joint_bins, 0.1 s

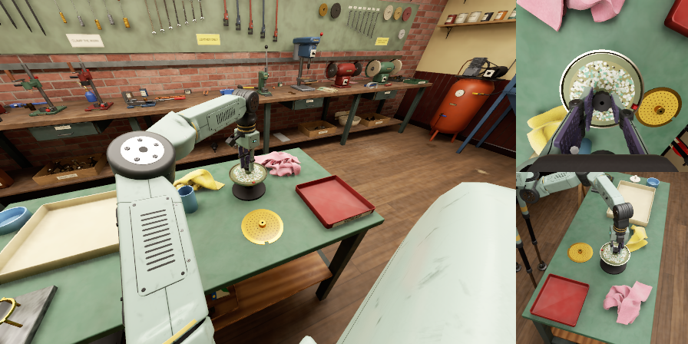R joints 5 116 99 67 62 92 -163, 698 -389 130, 0 0 -100, -100 -6 0, 29. Torso joints 591. Base. Camera 224 -55 517, 63 -51 -59, -63 -78 0

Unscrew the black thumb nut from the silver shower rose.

128 128 128 128 128 128 127 41 128 128 128 128
